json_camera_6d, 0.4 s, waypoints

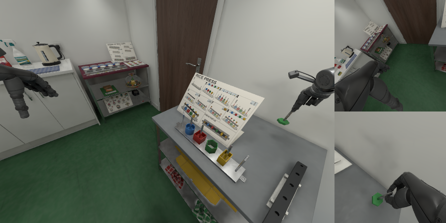R 632 -15 553, 0 78 62, 74 -42 53, 0, tips 15 36 125, 16 57 126, 7 45 65, -10 42 58, -21 41 52. L -411 -29 362, -1 79 62, 10 62 -78, 96, tips 15 12 123, 21 -106 124, 4 -106 125, -13 -107 122, -28 -104 102. Base. Head -6 33. Camera 530, 1 -79 -62
{"right": {"position": [0.632, -0.015, 0.553], "rotation": [-0.673, -0.462, 0.578, 0.740, -0.420, 0.526], "gripper": 0.000, "thumb": [0.015, 0.036, 0.125], "index": [0.016, 0.057, 0.126], "middle": [0.007, 0.045, 0.065], "ring": [-0.010, 0.042, 0.058], "little": [-0.021, 0.041, 0.052]}, "left": {"position": [-0.411, -0.029, 0.362], "rotation": [0.995, -0.053, 0.082, 0.097, 0.616, -0.782], "gripper": 0.096, "thumb": [0.015, 0.012, 0.123], "index": [0.021, -0.106, 0.124], "middle": [0.004, -0.106, 0.125], "ring": [-0.013, -0.107, 0.122], "little": [-0.028, -0.104, 0.102]}, "base": [0.000, 0.000, 0.000], "head": [-0.097, 0.568]}

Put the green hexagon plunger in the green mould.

{"right": {"position": [0.493, 0.038, 0.480], "rotation": [-0.644, -0.479, 0.597, 0.765, -0.397, 0.508], "gripper": 0.000, "thumb": [0.016, 0.043, 0.122], "index": [0.017, 0.049, 0.123], "middle": [0.007, 0.045, 0.065], "ring": [-0.010, 0.042, 0.058], "little": [-0.021, 0.041, 0.052]}, "left": {"position": [-0.411, -0.029, 0.362], "rotation": [0.995, -0.053, 0.082, 0.097, 0.615, -0.782], "gripper": 0.096, "thumb": [0.015, 0.012, 0.123], "index": [0.021, -0.106, 0.124], "middle": [0.004, -0.106, 0.125], "ring": [-0.013, -0.107, 0.122], "little": [-0.028, -0.104, 0.102]}, "base": [0.000, 0.000, 0.000], "head": [-0.097, 0.568]}
